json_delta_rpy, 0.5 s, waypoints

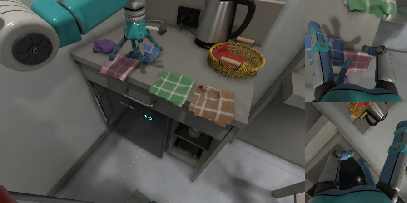R 484 -206 348, 93 25 -26, 25 7 97, 18, tips 0 -16 123, 96 0 109, 0 16 123, -96 0 108. L 520 332 195, 1 2 -100, -58 -81 -2, 40, tips 0 27 123, 92 0 113, 0 -27 123, -96 0 108. Base. Head 31 49. Camera 143 41 482, 56 34 -75, 52 -85 0

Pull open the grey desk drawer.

{"right": {"position": {"x": -0.3, "y": 0.1, "z": 0.2}, "thumb": {"thumb_x": 0.0, "thumb_y": 0.2, "thumb_z": -0.1}, "index": {"index_x": 0.1, "index_y": 0.0, "index_z": -0.1}, "middle": {"middle_x": 0.0, "middle_y": -0.1, "middle_z": 0.0}, "ring": {"ring_x": 0.8, "ring_y": 0.0, "ring_z": 0.8}}, "left": {"position": {"x": -58.1, "y": -4.2, "z": 7.3}, "rotation": {"roll": 10.5, "pitch": -8.4, "yaw": -17.4}, "grip": 0.20, "thumb": {"thumb_x": 0.0, "thumb_y": -7.5, "thumb_z": -0.5}, "index": {"index_x": 4.3, "index_y": 0.0, "index_z": -3.7}, "middle": {"middle_x": 0.0, "middle_y": 9.8, "middle_z": -1.1}, "ring": {"ring_x": 0.5, "ring_y": 0.0, "ring_z": 1.0}}, "base": {"forward": 0.1, "left": 0.0, "turn_left": 0.0}, "head": {"pan": -0.1, "tilt": -0.2}}
